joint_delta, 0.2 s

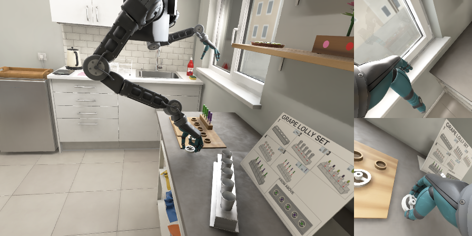R joints -36 25 -11 109 -9 -35 37, 298 -278 38, 0 -1 -100, 100 -6 0, 43, tips 15 12 124, 24 70 126, 6 70 125, -10 40 62. L joints -45 39 55 133 64 -74 -3, 323 499 383, 0 0 -100, -100 0 0, 96, tips 15 12 123, 21 -106 124, 4 -106 125, -13 -107 122. Torso joints 635. Base. Camera 334 -1195 553, -12 92 -37, 98 16 8

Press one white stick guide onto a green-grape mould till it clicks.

R496470545517492459529485t502524496i499487496m500490496r500500497 B500500500
